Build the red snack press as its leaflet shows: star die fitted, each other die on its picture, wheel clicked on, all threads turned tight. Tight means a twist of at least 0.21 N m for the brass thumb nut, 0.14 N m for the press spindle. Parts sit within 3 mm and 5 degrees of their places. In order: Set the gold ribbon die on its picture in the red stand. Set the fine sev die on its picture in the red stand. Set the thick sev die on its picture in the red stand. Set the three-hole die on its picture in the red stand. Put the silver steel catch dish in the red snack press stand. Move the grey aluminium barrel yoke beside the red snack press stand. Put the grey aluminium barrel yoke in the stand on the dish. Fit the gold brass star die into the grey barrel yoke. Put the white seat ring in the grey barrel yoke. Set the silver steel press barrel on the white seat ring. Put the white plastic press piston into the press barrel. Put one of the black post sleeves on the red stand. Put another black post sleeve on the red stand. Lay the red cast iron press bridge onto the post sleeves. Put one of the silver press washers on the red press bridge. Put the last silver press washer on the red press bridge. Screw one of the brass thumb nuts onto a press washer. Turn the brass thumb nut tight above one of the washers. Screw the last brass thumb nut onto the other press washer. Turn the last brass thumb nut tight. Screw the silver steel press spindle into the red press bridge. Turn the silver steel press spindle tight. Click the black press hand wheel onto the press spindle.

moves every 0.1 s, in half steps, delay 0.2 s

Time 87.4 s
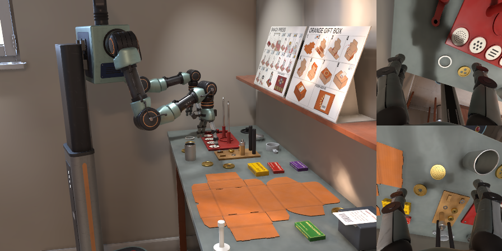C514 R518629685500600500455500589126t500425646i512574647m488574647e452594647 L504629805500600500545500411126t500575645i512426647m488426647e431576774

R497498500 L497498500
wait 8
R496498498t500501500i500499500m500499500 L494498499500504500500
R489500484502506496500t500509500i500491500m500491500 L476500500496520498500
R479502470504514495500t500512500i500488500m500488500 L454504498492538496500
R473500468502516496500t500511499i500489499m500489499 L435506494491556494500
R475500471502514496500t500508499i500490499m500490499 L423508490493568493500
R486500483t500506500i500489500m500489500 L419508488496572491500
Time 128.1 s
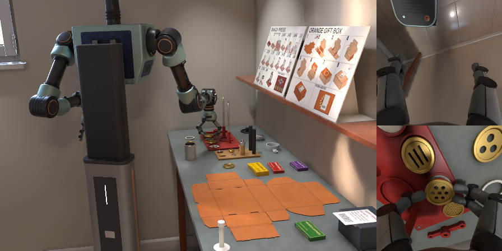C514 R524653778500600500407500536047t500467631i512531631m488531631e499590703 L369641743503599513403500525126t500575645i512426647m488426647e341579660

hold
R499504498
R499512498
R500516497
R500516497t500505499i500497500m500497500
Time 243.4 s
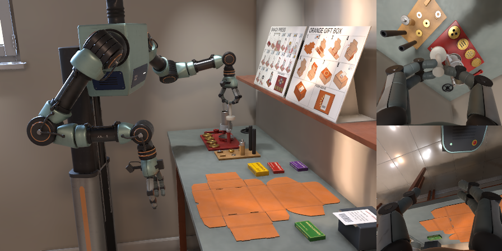C514 R468641552514599498512500599074t500454645i512545647m488545647e381578555 L551602743500600500422500562009t500514629i512489630m488488629e473557741

hold
hold
hold
L510484522500494493500
L525472543499486488500
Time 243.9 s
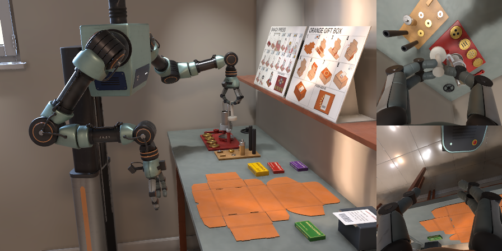C514 R469641551514599498512500599074t500454645i512545647m488545647e381578555 L552602742500600500422500563009t500514629i512489630m488488629e473557741

L524468556499484488500
L515470560500484490500
L500474563501484494500
L485478559500486500500
L471484557500486503500
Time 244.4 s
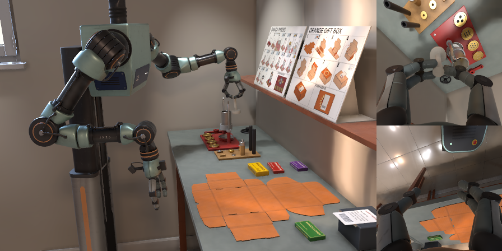C514 R469641551514599498512500599074t500454645i512545647m488545647e381578555 L557596757508600500414507551009t500514629i512489630m488488629e474549745

L462494551499486506500
L461500542500488507500t500492496m500508496
L467502530500490507500
L478500518499494506500
L489498508
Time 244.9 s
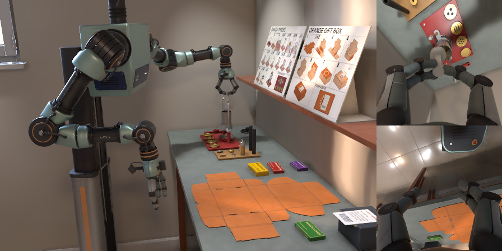C514 R469641551514599498512500599074t500454645i512545647m488545647e381578555 L548595771503600500408503540009t500514629i512489630m488488630e470542749

hold
L496498498
hold
hold
hold
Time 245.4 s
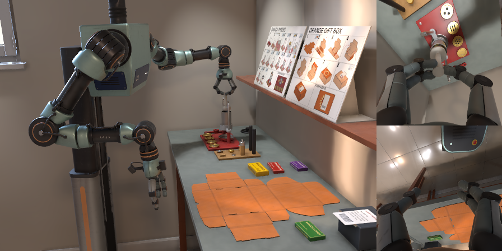C514 R469641551514599498512500599074t500454645i512545647m488545647e381578555 L547595772502600499408502539009t500514629i512489630m488488630e470541750

L498498497501500502500
L495500496500500503500
L495502496500500503500
L498504497
L498504497
hold
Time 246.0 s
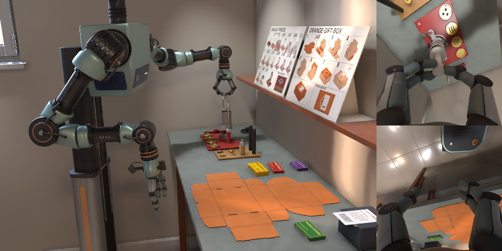C514 R469641551514599498512500599074t500454645i512545647m488545647e381578555 L546596772500600499408500539009t500514629i512489630m488488630e470543749

L497500500
L497500500
L499502498
L498506497
L498506497501500502500
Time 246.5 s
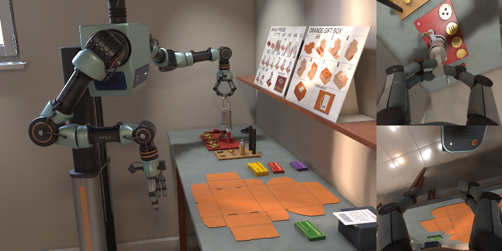C514 R469641551514599498512500599074t500454645i512545647m488545647e381578555 L546597772500600499408500539009t500514629i512489630m488488630e470543749

L499496498500500500500
hold
hold
hold
hold
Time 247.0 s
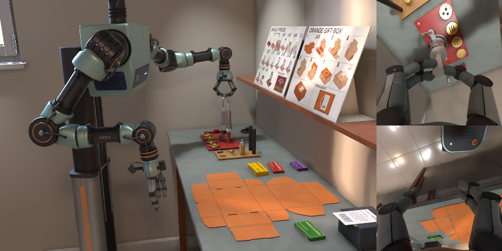C514 R469641551514599498512500599074t500454645i512545647m488545647e381578555 L547597772500600499408500539009t500514629i512489630m488488630e471543748

hold
L498490497
L498482497
hold
L497492500
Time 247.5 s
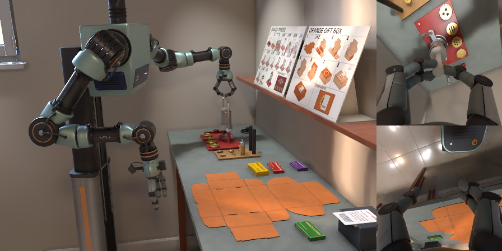C514 R469641551514599498512500599074t500454645i512545647m488545647e381578555 L547596772500600499408500539009t500514629i512489630m488488630e471543749

hold
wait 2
L499498498
L499502498
L499504498
L498504497
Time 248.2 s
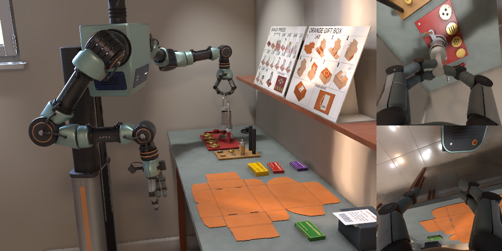C514 R469641551514599498512500599074t500454645i512545647m488545647e381578555 L547595772500600499408500539009t500514629i512489630m488488630e471543749

L498502497
L498502497
hold
L499502498
L499504498
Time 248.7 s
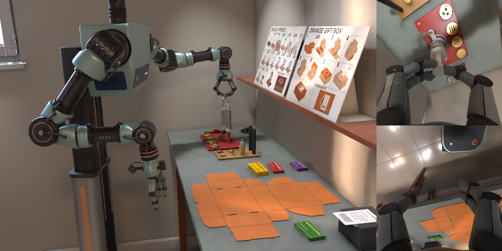C514 R469641551514599498512500599074t500454645i512545647m488545647e381578555 L547597772500600499408500539009t500514629i512489630m488488630e471544748

L498504497
L496502498
hold
hold
L499496498
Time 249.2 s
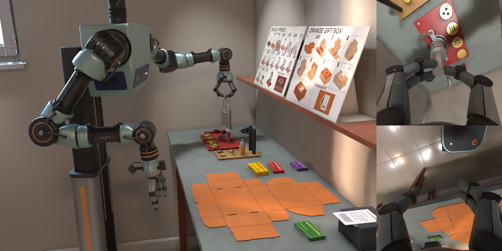C514 R469641551514599498512500599074t500454645i512545647m488545647e381578555 L547599772500600499408500539009t500514629i512489630m488488630e471544748

hold
L499502498501500502500
L499526498t500492495m500507497
L498552497
L499566498501498502500
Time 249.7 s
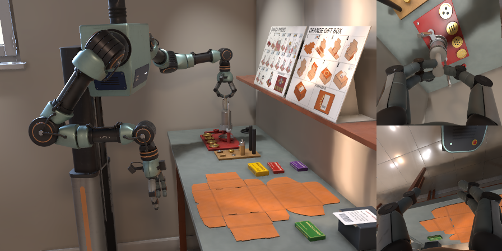C514 R469641551514599498512500599074t500454645i512545647m488545647e381578555 L547601772499600500408500539009t500514629i512489630m488488630e472546747

L500566497
L499550496501500502500
L498530497t500494496i500504498m500506497
L496512498t500498499i500502499m500502499
Lt500501500i500499500m500499500
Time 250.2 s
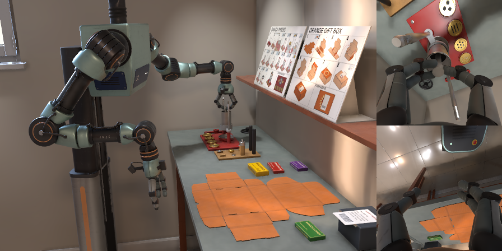C514 R469641551514599498512500599074t500454645i512545647m488545647e381578555 L547616772498600500408498539009t500514629i512489630m488488630e475554742

L497496500t500502500i500498500m500498500
Lt500503500i500497500m500497500
Li500497500m500497500
hold
hold
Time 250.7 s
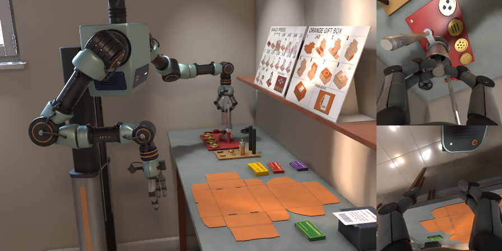C514 R469641551514599498512500599074t500454645i512545647m488545647e381578555 L547617772498600500408498539016t500518629i512486630m488484630e475555742

Li500498500
hold
hold
Li500499500
hold
hold
Lm500499500
hold
L499496498
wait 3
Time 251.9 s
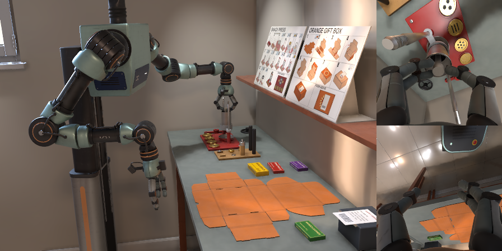C514 R469641551514599498512500599074t500454645i512545647m488545647e381578555 L547617772498600500408498539019t500519629i512483630m488482630e475555742

L501468494500502500500t500501500i500499500
L509442489500504500500
L534438472503514500500
L555450450503522500500
L563470429503526500500
L560488419503526500500
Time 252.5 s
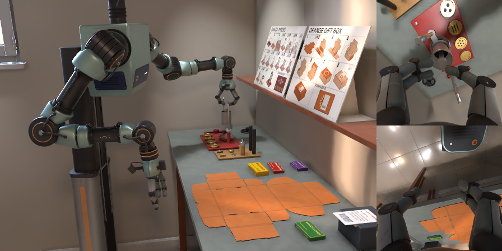C514 R469641551514599498512500599074t500454645i512545647m488545647e381578555 L551608769498600501410498544020t500519629i512482631m488482630e478553741

L545502418503518498500
L526510418502508496500
L517524413501502494500
L517536405498498494500
L523546404495494496500
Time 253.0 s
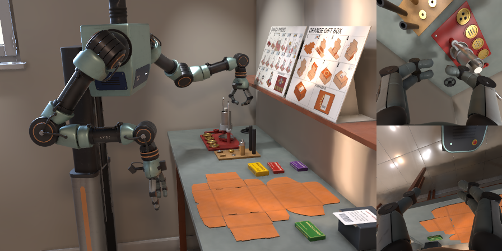C514 R469641551514599498512500599074t500454645i512545647m488545647e381578555 L566606746500600504420498559020t500519629i512482631m488482630e489563727

L527552413494492499500
L525548438497492502500
L518542463
L509524484498498501500
L501510494
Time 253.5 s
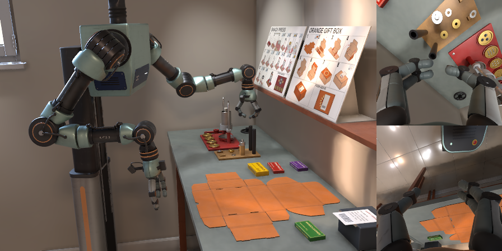C514 R469641551514599499512500599074t500454645i512545647m488545647e381578555 L572619725500600501416500555020t500519629i512482631m488482630e494571713

L497500500
hold
hold
hold
L499520498
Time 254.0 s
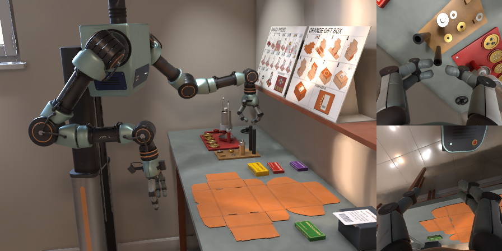C514 R469641551514599498512500599074t500454645i512545647m488545647e381578555 L573622724500600500416500554020t500519629i512482631m488482630e495571712

L497542500
L497552500
L497548500
L497548500
L499542498
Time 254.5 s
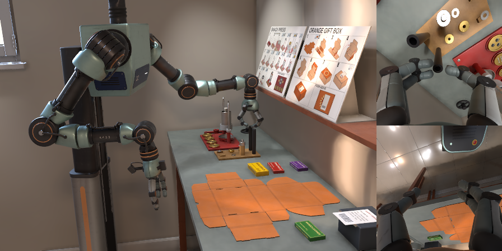C514 R469641551514599498512500599074t500454645i512545647m488545647e381578555 L573630724500600500416500554020t500519629i512482631m488482630e495572711

L499524498
L497506500
hold
Lt500495500i500504500m500504500
Li500505500m500505500
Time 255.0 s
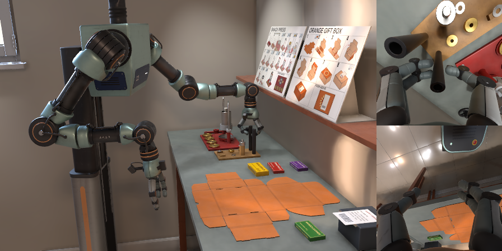C514 R469641551514599498512500599074t500454645i512545647m488545647e381578555 L573639724500600500416500554020t500519629i512482631m488482630e495573708

Lt500495500i500505500
L499496498t500497500i500505500m500505500
Lt500502500i500505500m500499500
Lt500499499i500502499m500502499
Lt500496496i500503497m500504497
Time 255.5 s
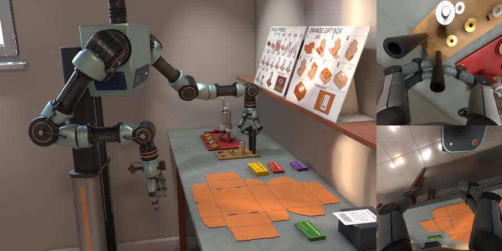C514 R469641551514599498512500599074t500454645i512545647m488545647e381578555 L573639724500600500416500554011t500515630i512487631m488486631e495573708

Lt500496497i500501498m500503498
Lt500497498i500500499m500502499
Li500501499
L497498500t500497499i500502499m500503499
hold
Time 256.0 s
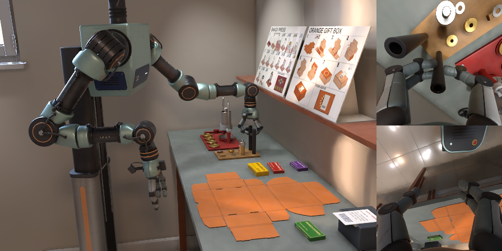C514 R469641551514599498512500599074t500454645i512545647m488545647e381578555 L573639724500600500416500554010t500515628i512488630m488487630e495573708

Lt500495498i500504498m500505498
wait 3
Lt500495498m500506498
L496498501i500505498
hold
hold
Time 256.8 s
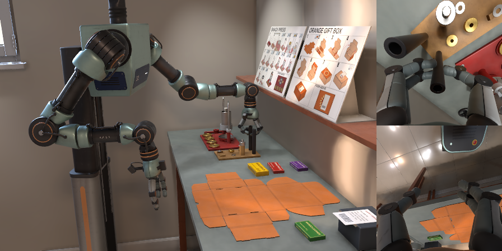C514 R469641551514599498512500599074t500454645i512545647m488545647e381578555 L573639724500600500416500554009t500514629i512488630m488487630e495573708

Lt500494497m500506497
hold
L497492500
L497470500
L497444500
L493428505502498499500i500506497
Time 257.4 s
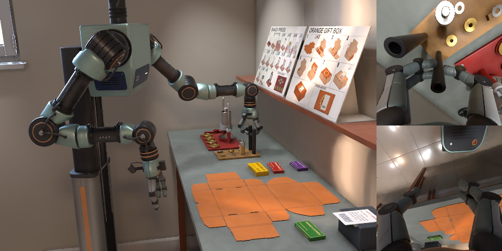C514 R469641551514599498512500599074t500454645i512545647m488545647e381578555 L573637724500600500416500554009t500514629i512488630m488487631e495573709

L486422512500498497500
L477418530499494496500
L471420549499490496500
L467422564499488496500
L466426567498488497500
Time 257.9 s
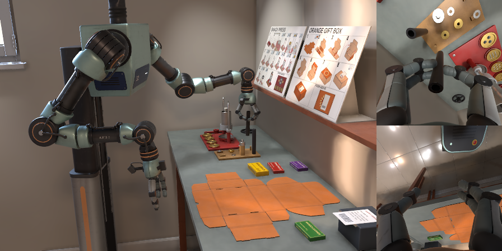C514 R469641551514599499512500599074t500454645i512545647m488545647e381578555 L569616731503600501414503550009t500514629i512488630m488487631e489569721

L468430569498488497500
L468430573499488498500t500496498i500504498m500505498
L470434577499488498500
L470438579498488497500
L467444579496488498500
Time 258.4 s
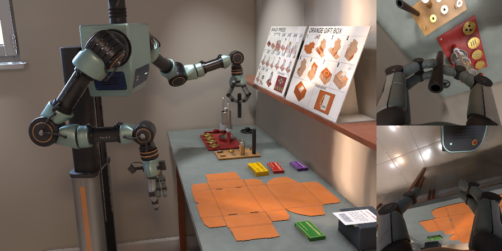C514 R469641551514599498512500599074t500454645i512545647m488545647e381578555 L561597751506600500409506540009t500514629i512488630m488487631e481556738

L463444584497486500500
L461448581498486501500
L461450581498488501500
L462458575498490501500
L464468567501490502500
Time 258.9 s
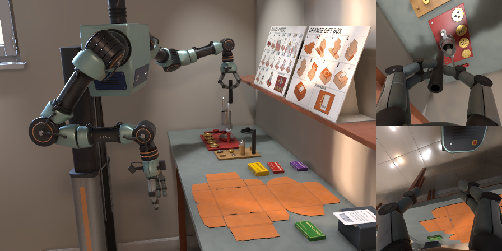C514 R469641551514599498512500599074t500454645i512545647m488545647e381578555 L552583774507600498404507528009t500514629i512488630m488487631e474540749

L472476554501492502500
L479486536501496502500
L488494518501498502500
L495494506
L497496500
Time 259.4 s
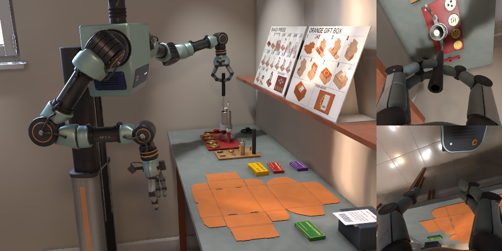C514 R469641551514599498512500599074t500454645i512545647m488545647e381578555 L545579787506600498403506523009t500514629i512488630m488487631e474535750

hold
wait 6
L498498497m500506497
L500500497
L502504499m500506496
L499504498
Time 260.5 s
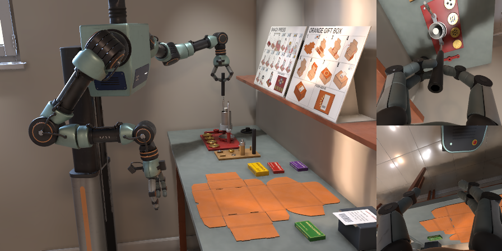C514 R469641551514599498512500599074t500454645i512545647m488545647e381578555 L545579787505600499403506523009t500514629i512488630m488487631e474535750

L497504500i500505497
L497504500
L498506497
L498506497t500495498
L496504498
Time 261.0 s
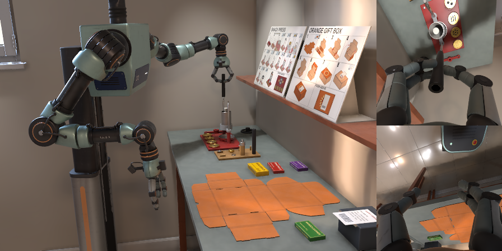C514 R469641551514599498512500599074t500454645i512545647m488545647e381578555 L546581787505600499403506523009t500514629i512488630m488487631e474536750

hold
Lm500507496
hold
hold
L498526497
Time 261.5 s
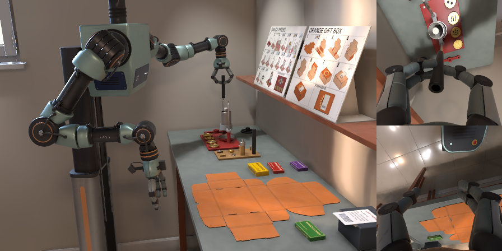C514 R469641551514599498512500599074t500454645i512545647m488545647e381578555 L546582787505600499403506523009t500514629i512488630m488487631e474536750

L498556497502500499500
L498572497
L497578500
L499580498500500497500
L498580497
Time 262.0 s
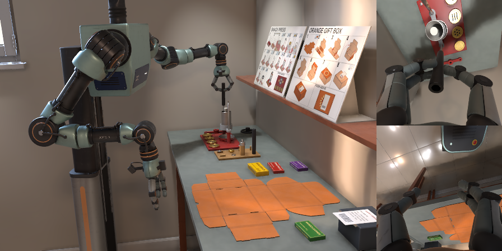C514 R469641551514599498512500599074t500454645i512545647m488545647e381578555 L546597787506600499403506523009t500514629i512488630m488488631e473542748

L498576497
L498574497
L499556498
L499534498t500496498i500504498m500505497
L498514497t500499499i500501499m500502499
